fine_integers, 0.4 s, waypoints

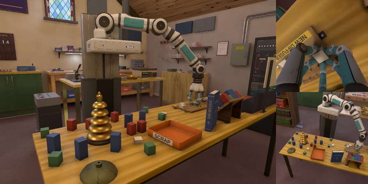R 275 619 746, -2 -1 -100, 98 22 -3, 31, tips 0 -29 148, 24 -4 145, 8 19 143, -9 19 143, -24 -4 145. Camera 1189 -280 1055, -89 41 -19, 42 91 2
27529,61925,74621,-19587,-24385,332,3149,0,-2902,14751,2394,-352,14515,789,1918,14343,-947,1928,14322,-2437,-383,14491

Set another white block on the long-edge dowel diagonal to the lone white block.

28675,59607,78477,-19793,-24213,313,4538,0,-3091,14611,3033,-936,14681,1790,2564,14644,-1804,2541,14628,-2985,-952,14620
